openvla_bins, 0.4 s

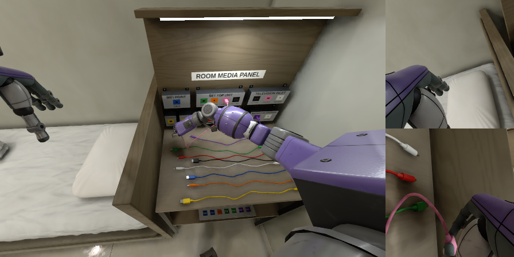R -79 21 685, -44 18 88, -76 43 -48, 4, tips 18 33 107, 18 59 109, 6 45 63, -10 43 55. L -321 -23 287, 0 70 72, 45 64 -62, 96, tips 15 12 123, 21 -106 124, 4 -106 125, -13 -107 122. Base. Head -27 46. Camera 1377, 0 -70 -72

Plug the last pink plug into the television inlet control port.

109 147 166 129 103 113 0 127 130 126 128 127 126 128 128 128 128 128 128 128 128 128 128 128 128 255 128 128 128 128 128 128 128 128 128 128 128 128 128 128 128 128 128
